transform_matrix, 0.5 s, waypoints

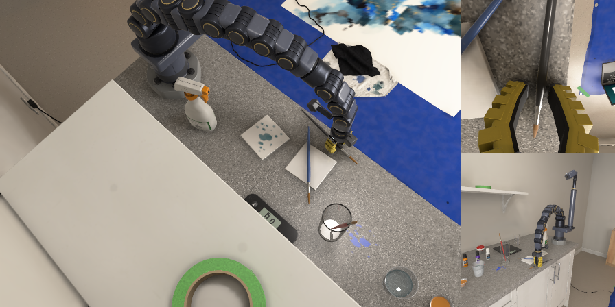R 514 142 17, 1 0 -100, 14 99 1, 21. Camera 703 -276 1046, -35 18 -92, 71 70 -13
matrix: -0.990 0.144 0.007 0.514 0.144 0.990 0.005 0.142 -0.006 0.006 -1.000 0.017; gripper: 0.021

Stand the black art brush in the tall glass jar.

matrix: -0.988 0.151 0.006 0.514 0.151 0.988 -0.002 0.140 -0.007 -0.001 -1.000 0.013; gripper: 0.008
